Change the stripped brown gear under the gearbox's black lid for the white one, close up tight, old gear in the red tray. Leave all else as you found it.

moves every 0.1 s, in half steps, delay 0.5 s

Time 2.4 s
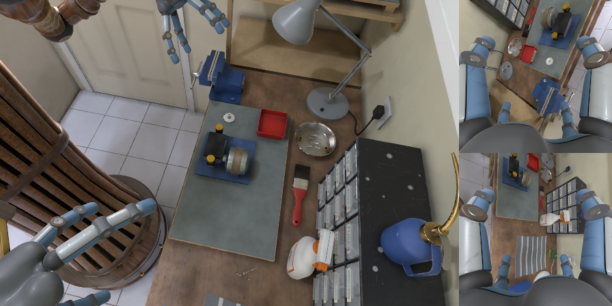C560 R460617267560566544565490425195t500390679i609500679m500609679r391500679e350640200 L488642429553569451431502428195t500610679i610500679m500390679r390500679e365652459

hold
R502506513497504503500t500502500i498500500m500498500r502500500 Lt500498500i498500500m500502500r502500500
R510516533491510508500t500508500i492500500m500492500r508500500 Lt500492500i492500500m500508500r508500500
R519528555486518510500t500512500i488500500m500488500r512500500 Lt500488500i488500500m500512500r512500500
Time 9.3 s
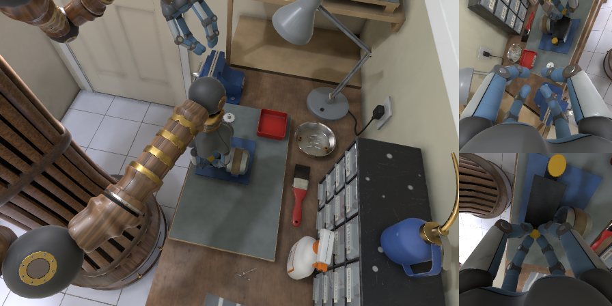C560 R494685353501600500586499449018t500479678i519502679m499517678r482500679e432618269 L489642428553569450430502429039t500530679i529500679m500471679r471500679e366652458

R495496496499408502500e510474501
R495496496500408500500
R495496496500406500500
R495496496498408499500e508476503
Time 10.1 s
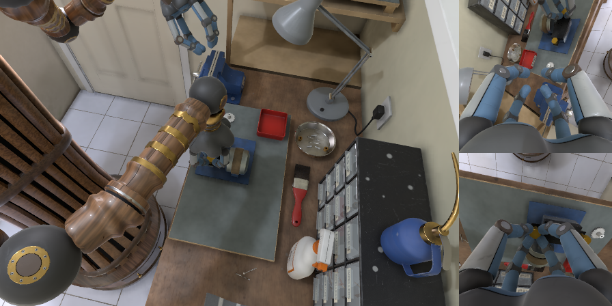C560 R494685354500600500559500581018t500480677i519502679m499517678r482501679e435608267 L489642428553569450430502429039t500530679i529500679m500471679r471500679e366653458

R497496495498408499500
R497496495500408500500e505484504
R498496493500408500500
R498498493498408499500
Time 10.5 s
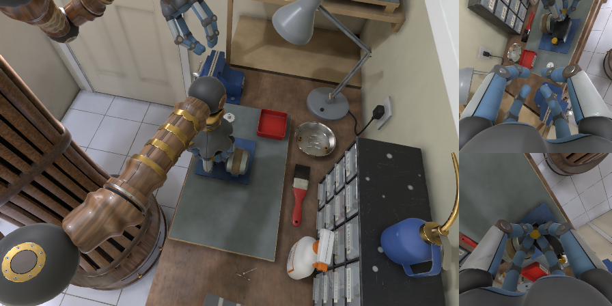C560 R494685354500600501491499600018t500480677i519502679m499517678r481501679e437603266 L489642428553569450430502429039t500530679i529500679m500471679r471500679e366652458

R499498496498408499500m503474483r531501480e506484508
R499498496498408499500
R499496496500408500500
R499498496500408500500e503486503
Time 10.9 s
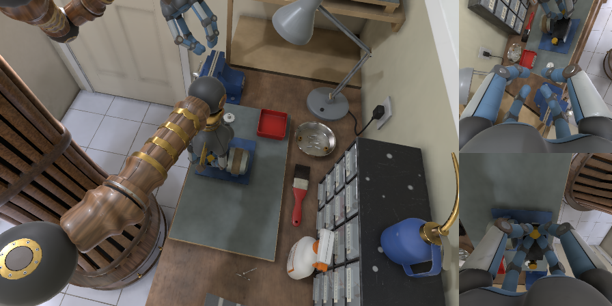C560 R494685354500600501427499568018t500480677i519502679m499517678r481500679e438600266 L489642428553569450430502429039t500530679i529500679m500471679r471500679e366652458

R499498496501436498500
R499498496501474498500
hold
hold
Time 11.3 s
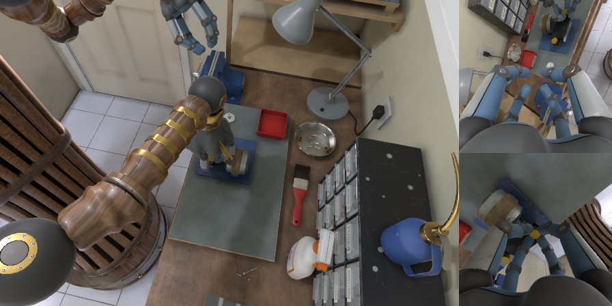C560 R494685354500600500400500503018t500479678i519502679m500517678r481501679e438597266 L489642428553569450430502429039t500530679i529500679m500471679r471500679e366652458

Rt500511494i479498488m502483490r521501488
R499498497498504499500t500503499i495499498m500496498r505500498
R499498497498510499500t500499500i501500500m500501500r499500500
R501498498500520500500t500499500i501500500m500501500r499500500
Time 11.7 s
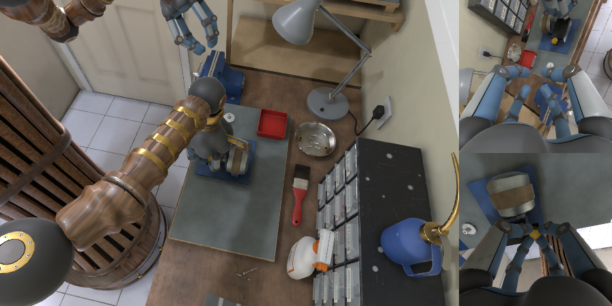C560 R494685353500600500406500465018t500479678i519502679m500517678r481500679e439596266 L489642428553569450430502429039t500530679i529500679m500471679r471500679e366652458

R499498497500536500500t500498499i502500499m500501499r499500499
R499498497501552498500t500498499i502500499m500502499r499499499
R498498499501570498500t500497500i503500500r499499499
R498498499500586500500t500499500
R498498499500592500500t500501500r500499499
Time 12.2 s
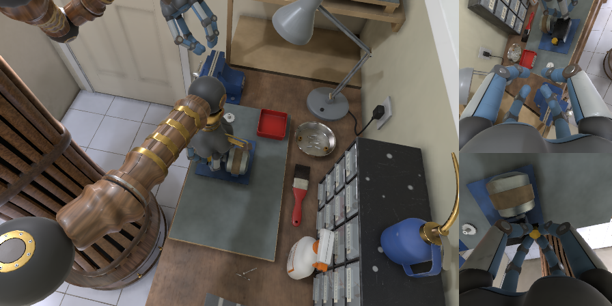C560 R494685353500600500405500469022t500478678i520502680m499519679r479501680e439596266 L489642428553569450430502429039t500530679i529500679m500471679r471500679e366652458

R496500499500592500500t500502500
R496498501500592500500e497516508
R498498499498592499500
R498498499500592500500
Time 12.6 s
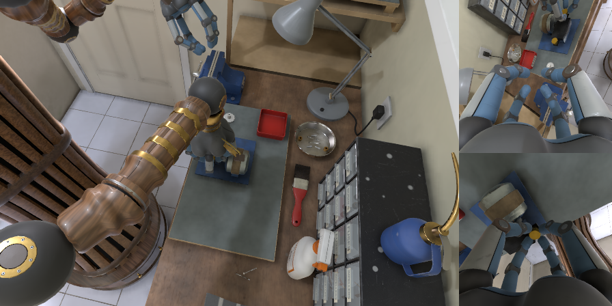C560 R494685353500600500401500515027t500475678i522502679m500522678r477501679e438600266 L489642427553569450430502429039t500530679i529500679m500471679r471500679e366652458

R496500499500592500500e497514508
R496498499500592500500r500500501
R496498499500594500500
R496500499500594500500m499498499e495518509
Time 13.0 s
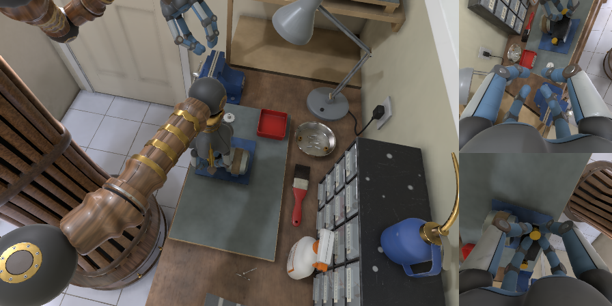C560 R494685353500600500436500577026t500477678i523502679m500522679r477500678e437604266 L489642428553569450430502429039t500530679i529500679m500471679r471500679e366652458

R498498499500592500500
R498498499500592500500
R496498501500592500500e495518509
R496498501498594499500m500498500
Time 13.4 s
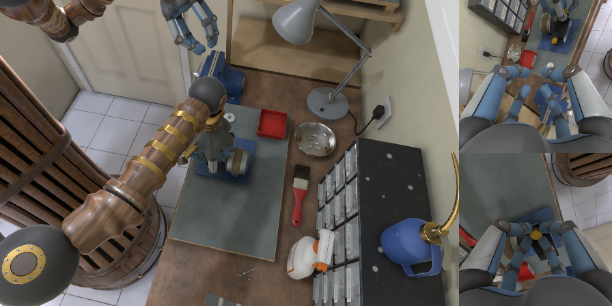C560 R494685353500600500502500600026t500477678i523502679m500523679r477500679e435608266 L489642428553569450430502429039t500530679i529500679m500471679r471500679e366652458

R498498499498596499500
R498500499501596498500e492522510
R496500501501596498500
R496498499500598500500
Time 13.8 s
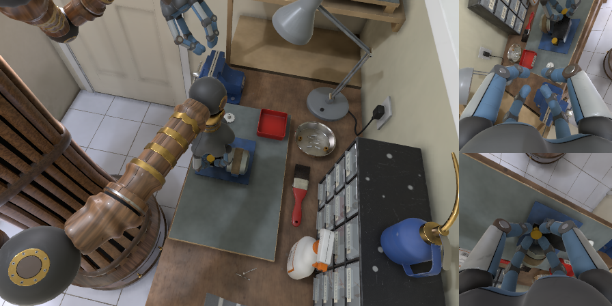C560 R494685353500600500568500573025t500477678i523502679m499522678r477500679e434612267 L489642428553569450430502429039t500530679i529500679m500471679r471500679e366652458

R496498499500598500500m500501500e492522512
R496498501501596498500
R496498501500596500500i501500500m500502500r499500500
R498498499500596500500i502500500m500503500r498500500e492522518
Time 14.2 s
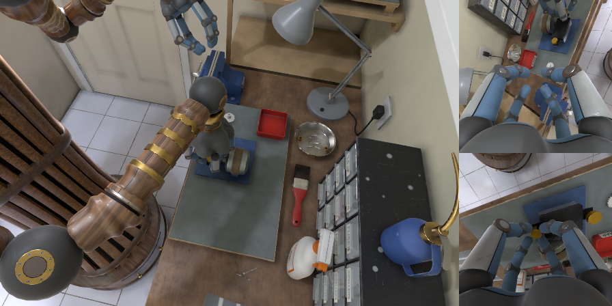C560 R494685353500600500600500508024t500477678i523502679m499521679r477500679e432618269 L489642428553569450430502429039t500530679i529500679m500471679r471500679e366652458

R496498499500596500500t500499501i502499500
R496498499501596498500m500502500e490524518
R496500499498596499500t500499501
R498500499498590499500t500499500m501501500e491518520
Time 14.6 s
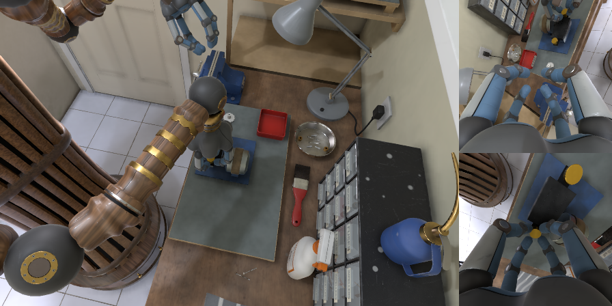C560 R494685353500600500578500437025t500477678i524502679m499522679r477500679e429624272 L489642428553569450430502429039t500530679i529500679m500471679r471500679e366652458

R497500501498556499500t500499500
R496498501501518498500
hold
hold
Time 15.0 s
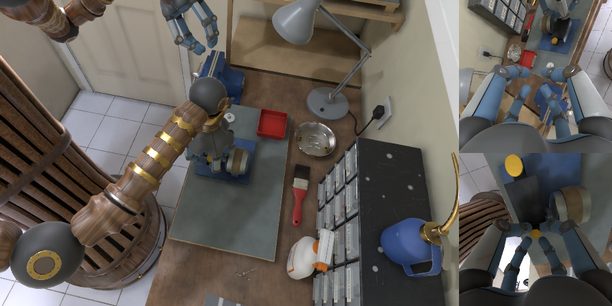C560 R494685353500600500514500401029t500476679i525501679m499524678r475500679e426630275 L489642428553569450430502429039t500530679i529500679m500471679r471500679e366652458

hold
hold
Rt500505500i494499499m500496500r506500499
R500496500500498500500
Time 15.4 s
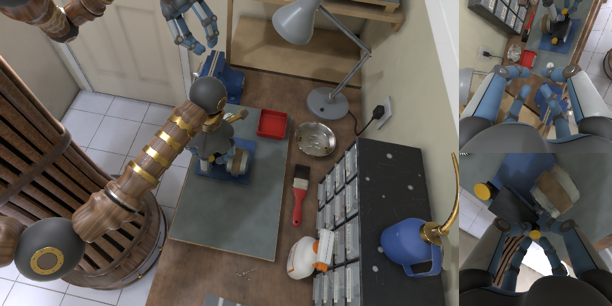C560 R494685353500600500479500402030t500475679i525501679m500525679r475500679e425632276 L489642428553569450430502429039t500530679i529500679m500471679r471500679e366652458

Ri495499500m500496500r506500500
R498498499500498500500t500499500i495500500m500495500r501500500
R496498499500494500500i495500500m500495500r500500499
R496498499500486500500i500500499m500495500
R496500499500468500500t500508497i490500495m500491495r512500495
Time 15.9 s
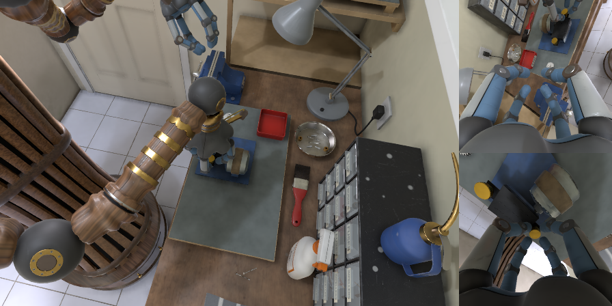C560 R494685353500600500480500402027t500477679i523500679m500524679r477500679e425631276 L489642428553569450430502429039t500530679i529500679m500471679r471500679e366652458

R496500501500450500500t500514493i483500490m500484490r520500490e513478492
R497498501500430500500t500518491i476500486m500479486r526500486e527446475
R498498499500412500500t500519489i472499482m500474483r528500483e529440476
R496496499500404500500t500519489i472499482m500473482r529499482
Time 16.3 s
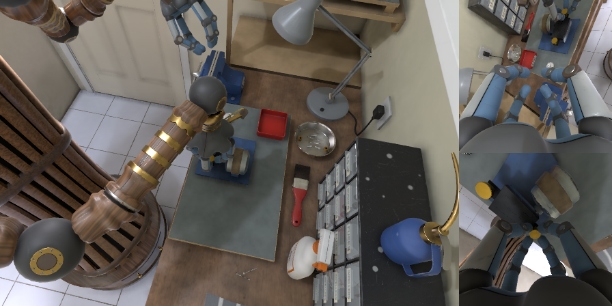C560 R494684353500600500484500401023t500477679i520500680m500519679r478500679e426631276 L489642428553569450430502429039t500530679i529500679m500471679r471500679e366652458

R496496499502402501500r529500482e514470490
R496496499502402501500
R496496499500404500500
R496496499500404500500e511472497
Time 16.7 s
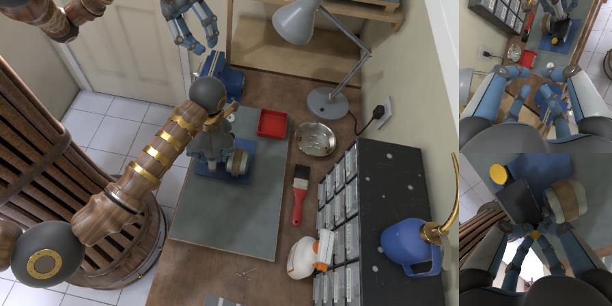C560 R494685353500600500529500404018t500480678i518501678m500518678r480500679e430622271 L489642428553569450430502429039t500530679i529500679m500471679r471500679e366652458

R497496497500406500500
R497496497500408500500
R497496497500408500500e510474501
R497496497500406500500
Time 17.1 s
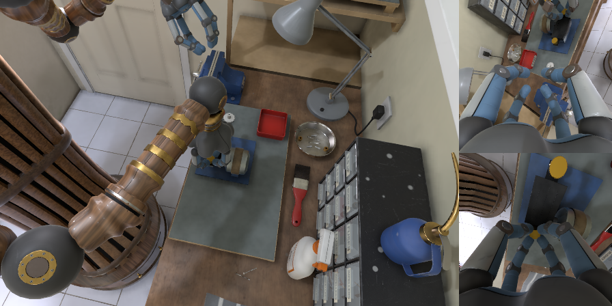C560 R494685353500600500587500450018t500480678i518501678m500518678r481501678e432617269 L489642428553569450430502429039t500530679i529500679m500471679r471500679e366653458

R497498497500406500500
R497496497500408500500e509478503
R497496495498408499500
R497498495498408499500e508478503
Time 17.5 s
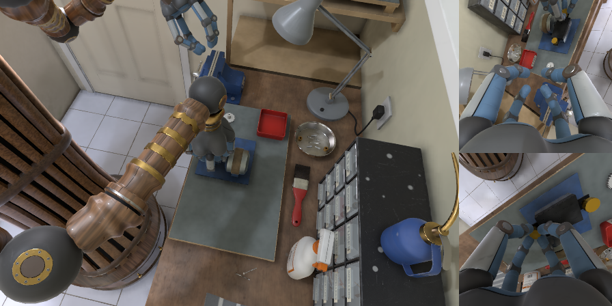C560 R494685354500600500598500521018t500480678i518501678m500518678r481501678e434611267 L489642428553569450430502429039t500530679i529500679m500471679r471500679e366652458

R499498496500408500500
R499496496500408500500i471498481m501474483r529500482
R499496496500406500500e507480504
R499498496500406500500
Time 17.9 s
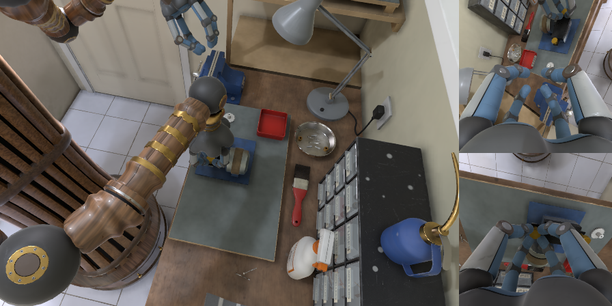C560 R494685354500600500559500581018t500480678i519501678m500518678r481501678e436607267 L489642428553569450430502429039t500530679i529500679m500471679r471500679e366652458

R499498497498408499500e506482506
R499496497499408497500i472499482
R499498496500408500500e505484504
R499498496500408500500
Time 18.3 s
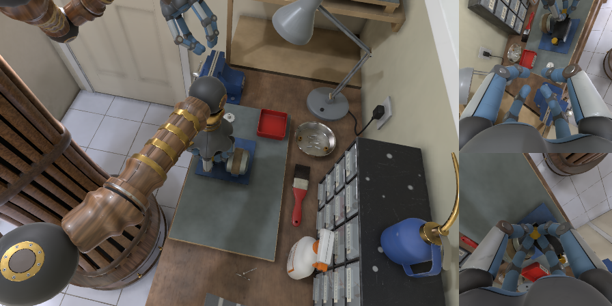C560 R494685354500600500491500600018t500481678i518501678m500518678r481501678e437603266 L489642428553569450430502429039t500530679i529500679m500471679r471500679e366652458

R499498497501408498500
R499498497500406500500e504486506
R499498497500406500500
R499498497501408498500
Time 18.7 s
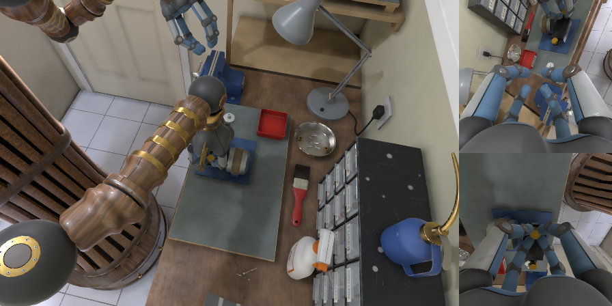C560 R494685353500600500427500568018t500481678i518501678m500518678r481501678e438599266 L489642428553569450430502429039t500530679i529500679m500471679r471500679e366652458

R499498497501436498500e503488503
R499498497498476499500
R499498497498496499500
hold
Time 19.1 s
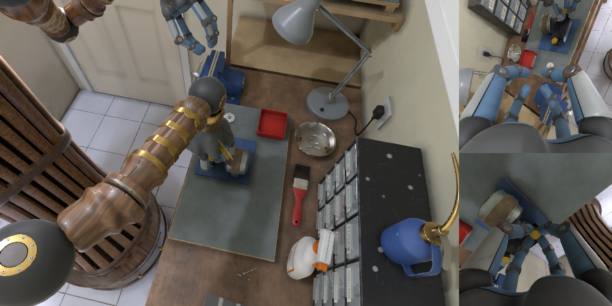C560 R494685353499600500400499502018t500481678i518501678m500519678r481501678e439596266 L489642427553569450430502429039t500530679i529500679m500471679r471500679e366653458

Rt501516491i474499483m501476485r527500483
Rt500507496i488499493m501489494r513500493
Rt500499500i500500501m500501500r500500501
R499498497500508500500t500499500i501500500r499500500
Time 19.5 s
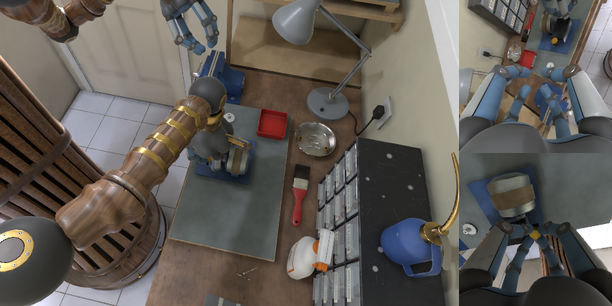C560 R494685353500600500406500465018t500481678i518501678m500518678r481501678e439595267 L489642428553569450430502429039t500530679i529500679m500471679r471500679e366652458

R498498499500516500500t500499500i502500500m500501500r499500500
R498500499500530500500t500498499i502500499m500501499r499500499
R498500499501546498500t500497499i503500499m500503499r498499499
R498498499501564498500i503500500r498499499
R496496501500582500500t500499500m500502500r498499499
R496498501500590500500
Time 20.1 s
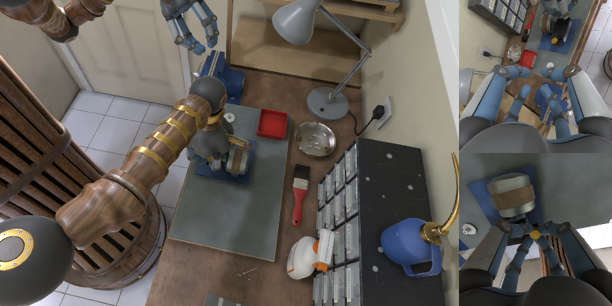C560 R494684353500600500405500468022t500479679i520501679m500521679r478502680e439595266 L489642428553569450430502429039t500530679i529500679m500471679r471500679e366652458

R498498499500592500500i502500500m500502500
R498498499500594500500t500499501i502499500
R496500499500594500500
R496500499498592499500m500501501r500499501e497512508
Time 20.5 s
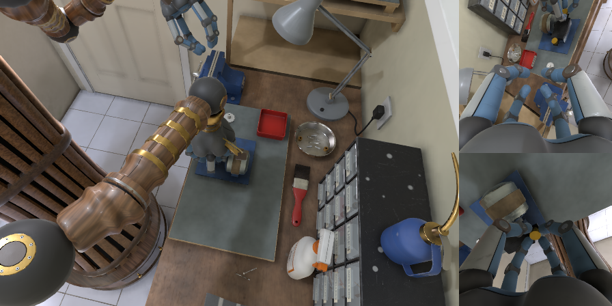C560 R494684353500600500400500510028t500476678i523501678m500523678r476501679e438598266 L489642427553569450430502429039t500530679i529500679m500471679r471500679e366652458

R496498501500592500500
R497498501500592500500
R498498499500592500500e497514509
R496498499500592500500
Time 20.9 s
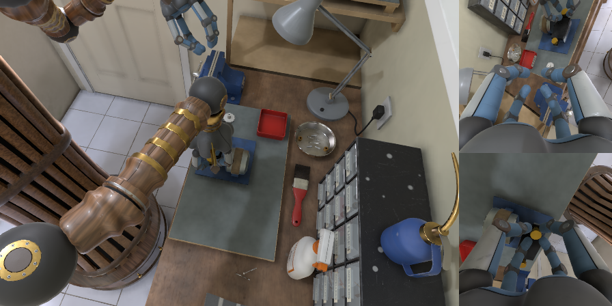C560 R494684353500600500432500573030t500475678i525501678m500525678r475501678e437603266 L489642428553569450430502429039t500530679i529500679m500471679r471500679e366652458

R496498499500592500500
R496500499500592500500e497518509
R496500499500592500500
R498496499500592500500
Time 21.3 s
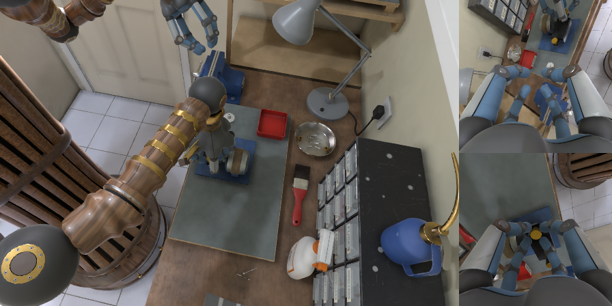C560 R494685353500600500497500600031t500475679i525500678m500526679r475500679e436607267 L489642428553569450430502429039t500530679i529500679m500471679r471500679e366652458

R497498501500592500500e494518511
R496500501500594500500
R496498501501596498500
R496498499498596499500e494520513
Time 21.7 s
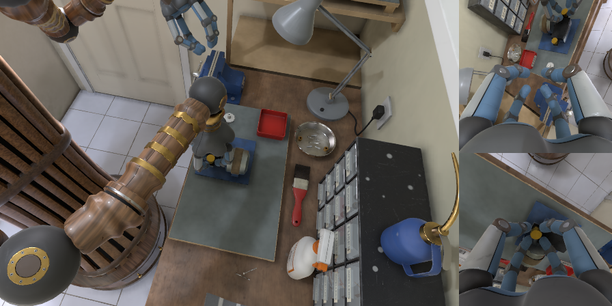C560 R494685353500600500564500577031t500475679i525500678m500526679r475500679e434611267 L489642428553569450430502429039t500530679i529500679m500471679r471500679e366652458

R498498499498596499500
R497498501500596500500e492520512
R496498499501596498500
R497498497501598498500
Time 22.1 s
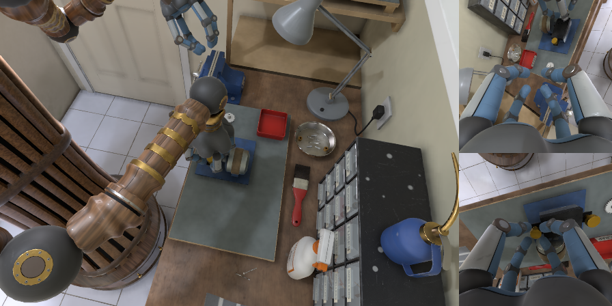C560 R494685353500600500599500515031t500475679i525500678m500526679r475500679e432617269 L489642428553569450430502429039t500530679i529500679m500471679r471500679e366652458

R496500499500598500500e490522516
R496500501500596500500
R497498501499596497500
R496498501500596500500e489522520
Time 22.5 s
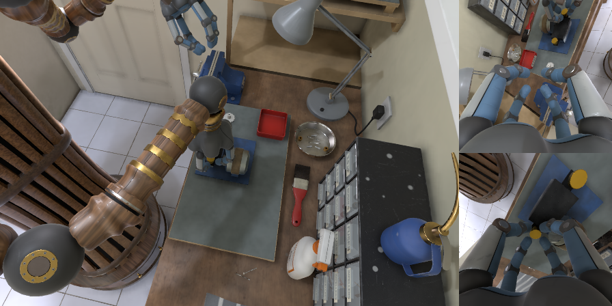C560 R494684353500600500582500443031t500475679i525500678m500526679r475500679e430622271 L489642428553569450430502429039t500530679i529500679m500471679r471500679e366652458

R498498499500570500500
R497500497498530499500
R496498499
hold
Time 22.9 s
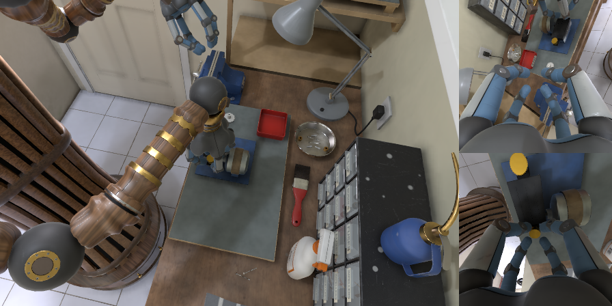C560 R494685353500600500521500402031t500475679i525500678m500526679r475500679e427628274 L489642427553569450430502429039t500530679i529500679m500471679r471500679e366652458

R497498501
hold
Rt500503501i498500501m500496500r504500500
Rt500505501i496500501m500495500r506500500
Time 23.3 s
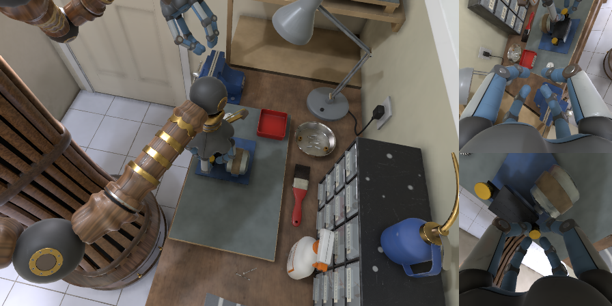C560 R494685353500600500479500402031t500475679i525500678m500526679r475500679e426630276 L489642428553569450430502429039t500530679i529500679m500471679r471500679e366652458

Rt500505500i495500500m500494500
Rt500507499i494500499m500494499r506500499
R496500499500496500500t500501499i494500500m500494500r501500499
R496500499500492500500t500502499i499500500m500498500r503500499
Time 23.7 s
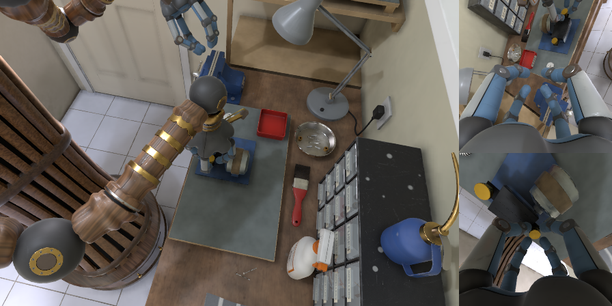C560 R494685353500600500480499402031t500475679i525500678m500526679r475500679e426630276 L489642428553569450430502429039t500530679i529500679m500471679r471500679e366652458

R496500499500484500500t500510495i488500494m500487493r514500493
R496500499500468500500t500518490i478500486m500477485r525500486
R496498499501448498500t500520489i475499484m500475484r527500484e513478487
R496498499500426500500t500517491i479498487m500478487r523500487e519464481
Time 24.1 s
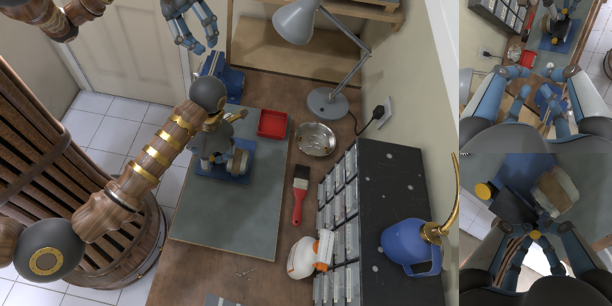C560 R494685353500600500480500402021t500479680i521500679m500521680r479500680e426630276 L489642428553569450430502429039t500530679i529500679m500471679r471500679e366652458

R496496499500410500500t500519489i475498484m500474484r526501484
R496496499500404500500t500521487i472498481m500472481r529501481e514470490
R496496499500404500500
R497496497500404500500t500520488e513470494
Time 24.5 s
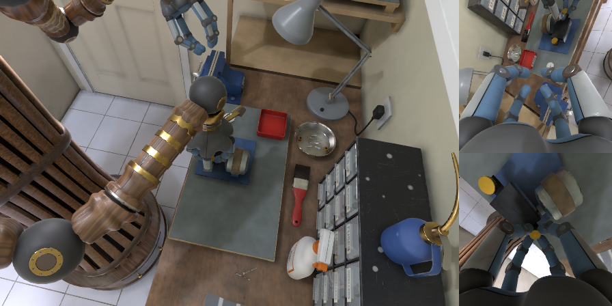C560 R494685353500600500500500400019t500480679i519501679m500519679r481500679e427628274 L489642428553569450430502429039t500530679i529500679m500471679r471500679e366652458

R497496497500402500500
R497496497499402502500
R497496497499404502500e513472498
R497496497500404500500
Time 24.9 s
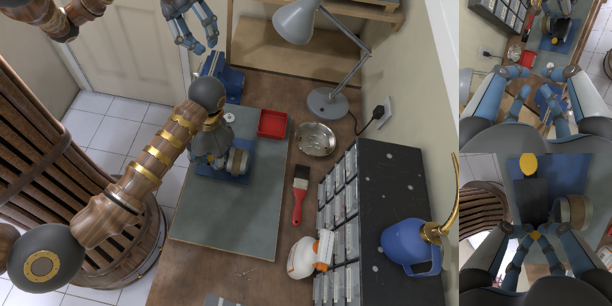C560 R494685353501600500564499423018t500481679i519501679m500519679r481500679e430621270 L489642428553569450430502429039t500530679i529500679m500471679r471500679e366652458

R497496497500404500500e511472497
R497496497500406500500
R497496497500408500500
R497496497500408500500i472497481m500471481r528500482e508478501
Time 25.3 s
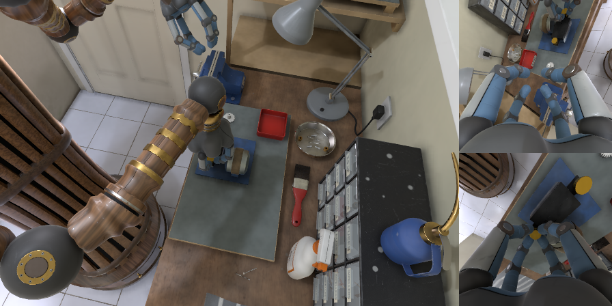C560 R494685353500600500599500488018t500481679i519501678m500519679r481500679e433615269 L489642428553569450430502429039t500530679i529500679m500471679r471500679e366652458

R497496497500408500500
R499496497500408500500e509480505
R499496497500408500500
R497496497500408500500e508478503
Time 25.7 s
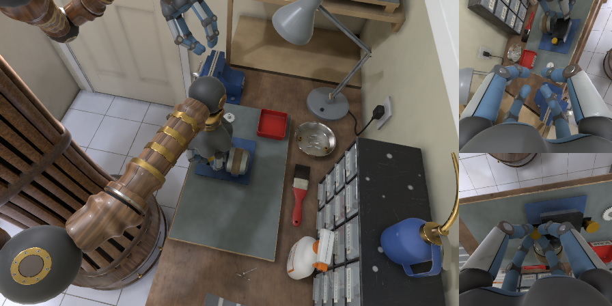C560 R494685353500600500582500558018t500481679i519501678m500519679r481500679e434611267 L489642428553569450430502429039t500530679i529500679m500471679r471500679e366652458

R497496497500406500500
R499496497500406500500i473496482r529501482
R499496497498408499500e506480506
R499496497498408499500
